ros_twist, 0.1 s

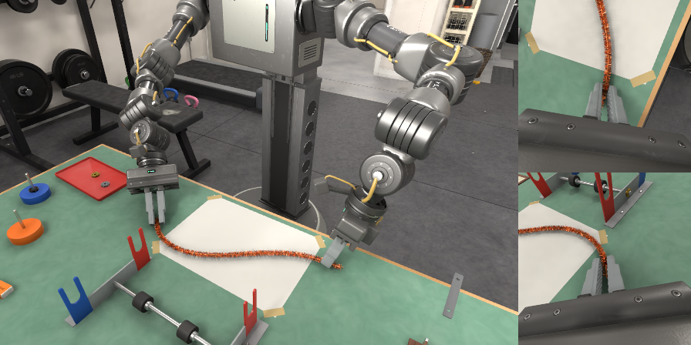R 682 217 835, 49 67 -56, 81 -59 1, 10. L 530 566 838, 28 -23 -93, -94 -23 -23, 10. Camera 959 753 1340, -63 -54 -56, -65 76 0

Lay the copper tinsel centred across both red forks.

right_twist: {linear: {x: -0.007, y: -0.003, z: -0.001}, angular: {x: 0.03, y: 0.03, z: 0.01}}
right_gripper: {position: 0.000}
left_twist: {linear: {x: -0.001, y: 0.001, z: 0.000}, angular: {x: 0.00, y: 0.00, z: 0.00}}
left_gripper: {position: 0.000}
